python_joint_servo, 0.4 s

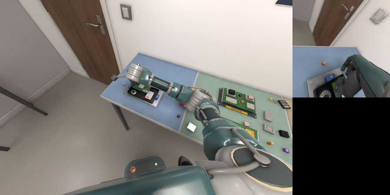R joints 51 25 -61 96 20 -78 56, 611 -14 52, 9 -1 -100, 100 5 9, 10, tips 18 29 106, 18 65 108, 6 43 74, -10 40 66, -21 39 59. Torso joints 730. Base. Head -11 57. Camera 123 -16 586, 54 -10 -84, -19 -98 0
arm.servo_j([0.884, 0.436, -1.070, 1.683, 0.356, -1.357, 0.977])
arm.gripper.move(0.010)
arm.move_thumb(0.018, 0.029, 0.106)
arm.move_index(0.018, 0.065, 0.108)
arm.move_middle(0.006, 0.043, 0.074)
arm.move_ring(-0.010, 0.040, 0.066)
arm.move_little(-0.021, 0.039, 0.059)
torso.move(0.730)
base.move(0.000, 0.000, 0.000)
head.move(-0.191, 0.986)

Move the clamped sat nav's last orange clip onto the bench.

arm.servo_j([0.869, 0.782, -1.057, 1.784, 0.875, -0.956, 0.330])
arm.gripper.move(0.011)
arm.move_thumb(0.018, 0.028, 0.107)
arm.move_middle(0.006, 0.043, 0.075)
arm.move_ring(-0.010, 0.040, 0.065)
